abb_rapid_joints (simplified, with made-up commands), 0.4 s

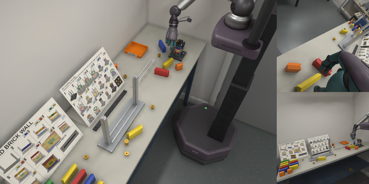R joints 51 85 50 99 139 -44 81, 410 23 172, 0 -1 -100, -35 94 -1, 36, tips 15 21 125, 23 72 125, 6 72 125, -10 40 66, -21 39 59. Torso joints 978. Base. Camera -59 1315 1258, 33 -56 -76, -86 -51 0
MoveAbsJ [51.1,84.8,50.2,99.2,139.2,-44.4,81.0], v10, fine, tool0;
g_MoveTo 35.9;
Set_thumb [14.9,21.3,124.6];
Set_index [23.4,72.2,125.3];
Set_middle [6.2,72.3,125.5];
Set_ring [-9.6,40.3,66.1];
Set_little [-21.4,39.2,59.5];
Set_torso [978.3];
Set_base [0.0,0.0,0.0];

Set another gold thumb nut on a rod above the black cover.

MoveAbsJ [32.9,80.5,38.3,111.3,141.8,-3.8,112.2], v300, fine, tool0;
g_MoveTo 36.3;
Set_thumb [14.9,20.6,124.5];
Set_index [23.4,72.3,125.2];
Set_middle [6.2,72.3,125.4];
Set_ring [-9.7,40.4,66.3];
Set_little [-20.6,38.9,59.3];
Set_base [0.1,0.0,0.0];
